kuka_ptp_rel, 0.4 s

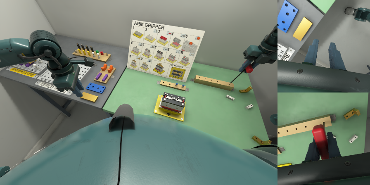R joints 65 65 -58 52 -103 90 9, 468 -607 155, 0 0 -100, -42 -91 0, 17. L joints 91 54 -97 118 -92 85 -26, 399 211 182, 0 0 -100, -100 -1 0, 24. Torso joints 492. Base. Head -6 55. Camera 101 -8 559, 57 -6 -82, -11 -99 0

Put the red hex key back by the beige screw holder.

R: PTP_REL {A1 -1.02, A2 -0.63, A3 -0.16, A4 -1.04, A5 0.13, A6 -1.41, A7 -0.42}
R: GRIP(0.0)
